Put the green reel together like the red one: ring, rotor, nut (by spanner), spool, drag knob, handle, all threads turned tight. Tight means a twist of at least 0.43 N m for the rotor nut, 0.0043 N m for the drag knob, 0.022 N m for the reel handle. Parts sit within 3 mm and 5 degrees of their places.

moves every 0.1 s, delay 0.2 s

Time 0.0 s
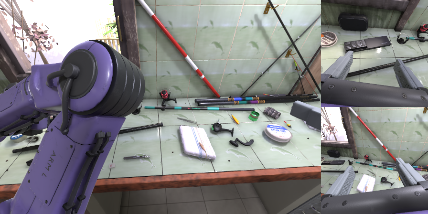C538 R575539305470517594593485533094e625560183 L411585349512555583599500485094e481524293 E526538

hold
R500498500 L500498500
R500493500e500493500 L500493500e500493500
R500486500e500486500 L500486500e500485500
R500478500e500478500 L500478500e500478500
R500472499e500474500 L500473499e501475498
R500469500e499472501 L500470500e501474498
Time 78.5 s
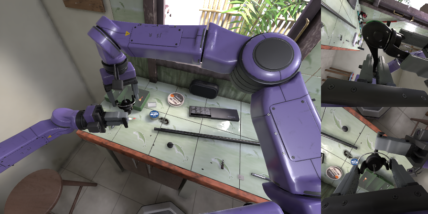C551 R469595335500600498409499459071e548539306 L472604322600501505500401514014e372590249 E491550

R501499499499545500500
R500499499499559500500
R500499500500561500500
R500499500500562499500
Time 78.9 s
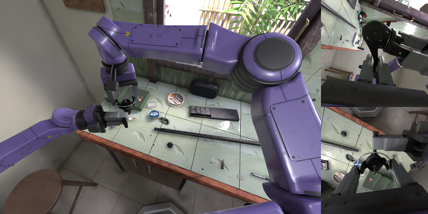C551 R470595335499600497402499482071e548539306 L472604322600501505500401514014e373590250 E491550

R500499499500563500500
R500500500500563500500
R500500500500562500500
R500500500500562500500
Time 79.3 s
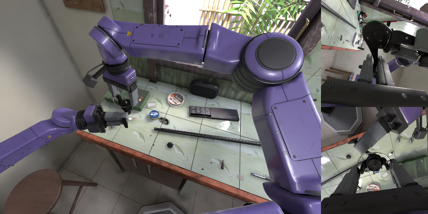C551 R470595335498600498418499557071e549539306 L472604322600501505500401513014e373590249 E491550

R500500500500562500500
R500500500500562500500
R500499500499559500500
R501499500500541500500
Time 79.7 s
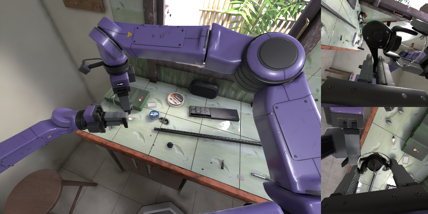C551 R469595335498600500482499598071e550539306 L472604322600501505500401514014e372590249 E491550

R501499500500520500500
hold
R500500500
hold
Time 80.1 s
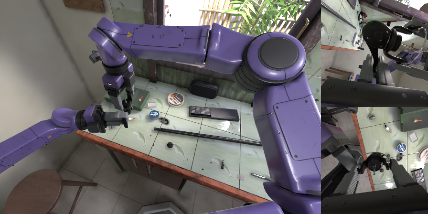C551 R469595335498600501537500593071e550539306 L472604322600501505500401513014e372590249 E491550

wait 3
R500500500
hold
hold
R500500500500501500517
hold
hold
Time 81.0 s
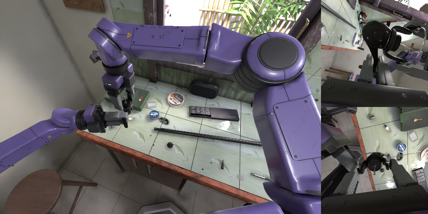C551 R469595335498600501537500593071e550539306 L472604322600501505500401513014e372590249 E491550

R500500499
hold
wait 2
R503485500
R509472502501501499500
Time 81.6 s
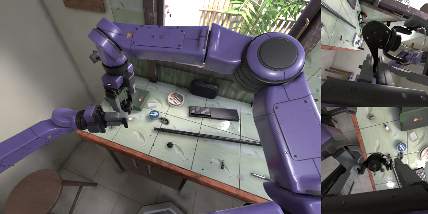C551 R469595335498600501538500593088e550539306 L472604322600501505500401513014e372590249 E491550

R527473506504506499500e520480491
R545486510506511498500
R557502513508514498500
R560512515508514498500
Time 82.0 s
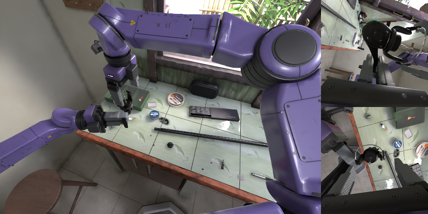C551 R478587337500600505543495590088e557533304 L472604322600501505500401513014e373590250 E491550

R560518514508514498500
R559520514508514498500
R558519513509514499500
R559520514509514499460
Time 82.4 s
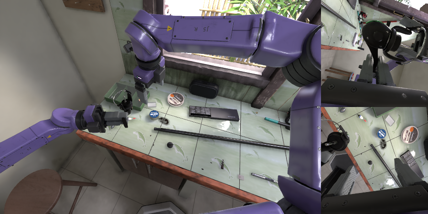C551 R496592342503599514557487581088e570533302 L472604322600501505500401513014e372590249 E491550

R560520514509515500460
R560519514509515500460
R558519513510514500475
R558519513510514500500
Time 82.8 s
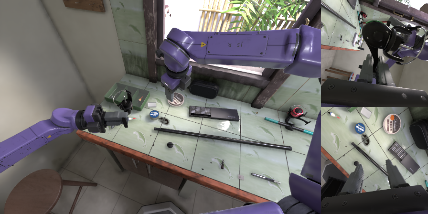C551 R521600347507596526572477565048e592536297 L472604322600501505500401513014e372590249 E491550

R558519514510514501500
R559519514510514501500
R559519514510513502500
R559518514510513502500
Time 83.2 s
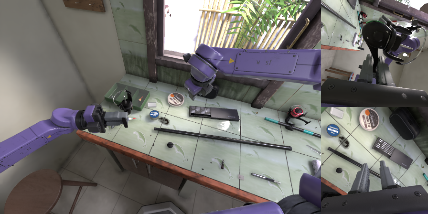C551 R540606352511593535581472551026e604540292 L472604322600501505500401513014e372590249 E491550

R559518514510513502500
R559518514511513502500
R559519513511513503500
R559519514511513503500
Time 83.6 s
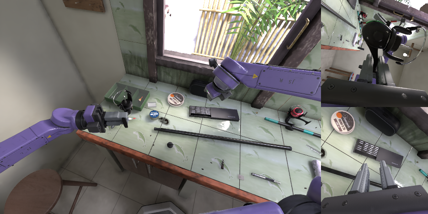C551 R561613357514588545589469533026e617549282 L472604322600501505500401513014e372590249 E491550

R559518514511512504500
R559518514512512504500
R559518514512512504500
R560519514512512504500
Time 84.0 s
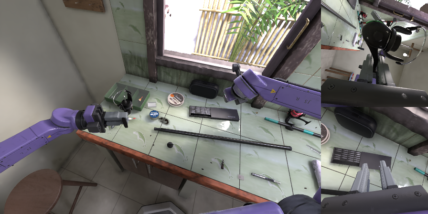C551 R582620362518582554595471514026e627562271 L472604322600501505500401513014e372590249 E491550

R560518514511512505500
R560519514511511505500
R560518514512511506500
R559518514512511506500
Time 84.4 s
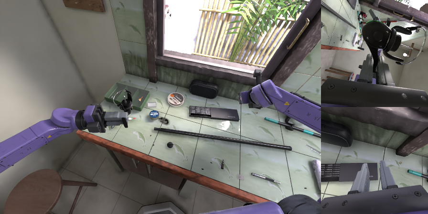C551 R604627367521575562597476496026e631575260 L472604322600501505500401513014e372590249 E491550

R559519513513510506500
R557522513513510506500
R551530511512509507500
R542535510512509507500e499494511
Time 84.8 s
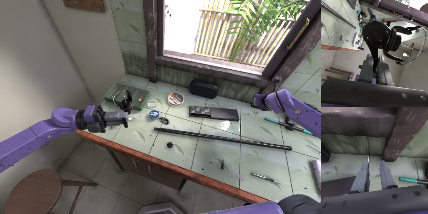C551 R625634372524567570597486480026e632582253 L472604322600501505500401513014e372590249 E491550

R528536507510507505500e499485517
R515532504508506504500e497475525
R507528502505503503500e496472531
R502524501e493474531
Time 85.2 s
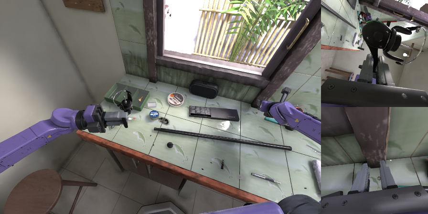C551 R639647375527559576595497469026e632581255 L472604322600501505500401513014e372590249 E491550

R501517500e494484524
R500509500e496493512
hold
hold
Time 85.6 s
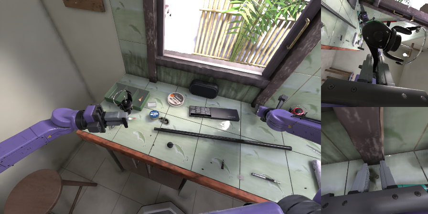C551 R640655375527557578594500467026e630573265 L472604322600501505500401513014e372590249 E491550

hold
hold
hold
R500505499500503500500
R500509498500505500500
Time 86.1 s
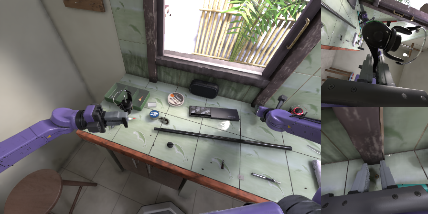C551 R640655375527557577594500467026e630572266 L472604322600501505500401513014e372590249 E491550

R499512498
R499511499500502500500
hold
hold
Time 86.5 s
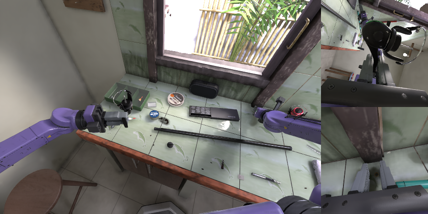C551 R640658375531557576593500463026e629571269 L472604322600501505500401513014e372590249 E491550

R500500499
R500500499
hold
R500500500
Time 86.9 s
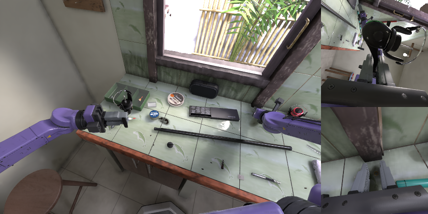C551 R640659374531557576593500463026e628571271 L472604322600501505500401513014e372590249 E491550

R500501500
R500502500
R500503500
R500503500
R500503500
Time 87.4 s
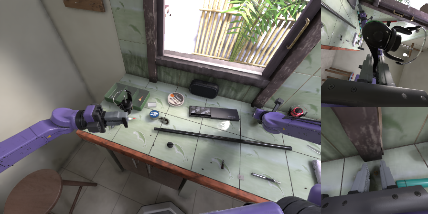C551 R640660374531557576593500463026e628571271 L472604322600501505500401513014e372590249 E491550

R500503499
R500504499
R500500500
hold
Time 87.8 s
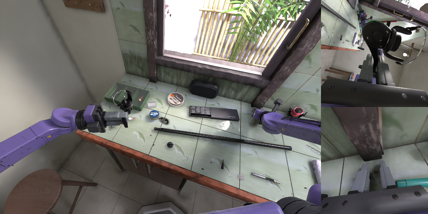C551 R640660375531557576593500463026e628572272 L472604322600501505500401513014e373590250 E491550

hold
hold
hold
hold
R500500499
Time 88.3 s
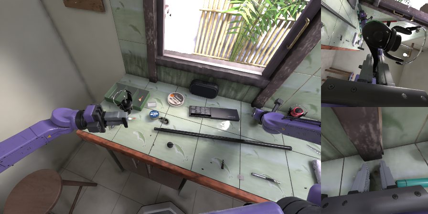C551 R640660375531557576593500463026e628572272 L472604322600501505500401513014e372590250 E491550

R500500499500500500497
hold
R500500499500500500497
hold
R500500499500500500497
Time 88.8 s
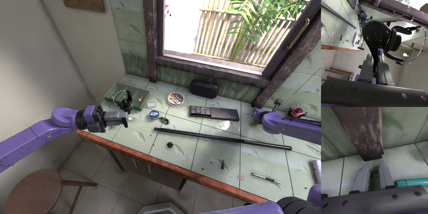C551 R640660374531557576593500463023e628572271 L472604322600501505500401513014e372590249 E491550

hold
R500500500500500500497
hold
R500500500500500500497
